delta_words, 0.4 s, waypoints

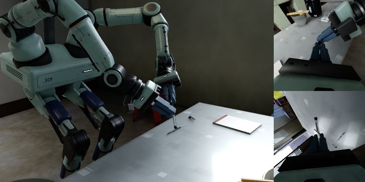R 99 309 791, 81 59 -5, -53 77 36, 8. L 107 286 851, 1 42 -91, -94 32 14, 9. Camera 419, -1 28 96, 100 5 0

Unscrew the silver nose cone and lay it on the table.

R down 2 near 1 tipaway 0 close 8 L away 1 ccw 1 tipleft 1 open 10
